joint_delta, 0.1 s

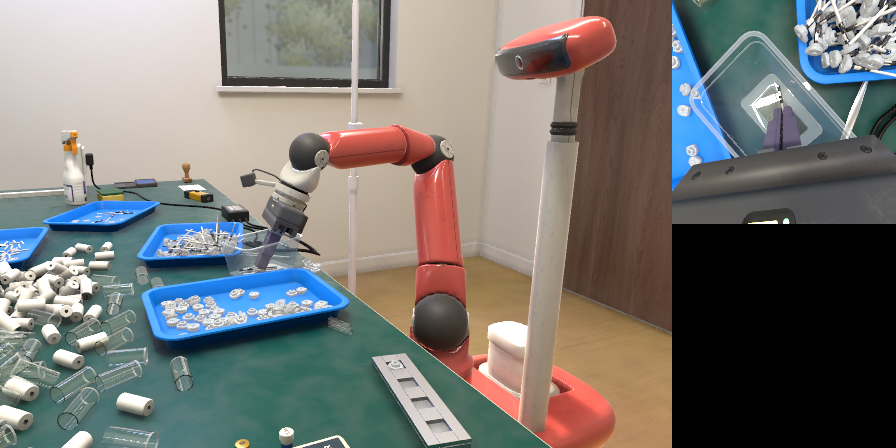R joints -57 -36 -46 118 -35 66 26, 405 -100 767, 42 -4 -91, -11 -99 0, 1. Torso joints 182. Camera 660 808 1069, -40 -89 -24, -91 41 0

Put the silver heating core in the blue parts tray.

R499503504485507513494499
